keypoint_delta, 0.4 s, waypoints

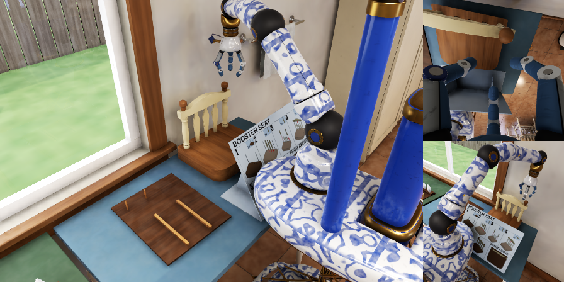R 62 516 1291, -1 100 1, 91 0 42, 60, tips 0 -38 147, 33 19 147, -33 19 146. Base. Camera 867, -2 55 83, 100 3 0

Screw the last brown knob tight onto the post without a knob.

R523467450498500497506500501t500500500i500501501m500500500 B500500500
